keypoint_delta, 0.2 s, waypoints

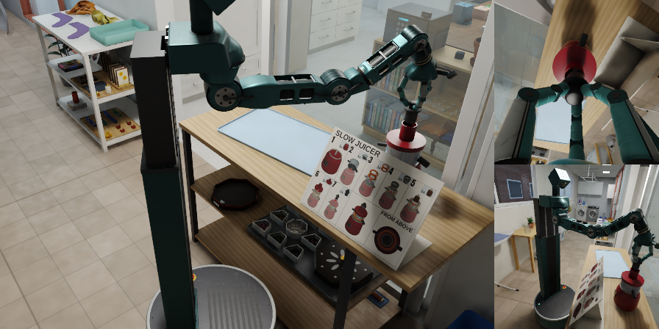R 548 698 1377, 0 100 0, -84 0 -54, 23, tips 0 -22 152, 14 8 152, -18 10 152. Base. Camera 1060, 0 56 83, 100 0 0

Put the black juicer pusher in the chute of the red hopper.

R500514501487501492513501508t500507498i492494496m508495497
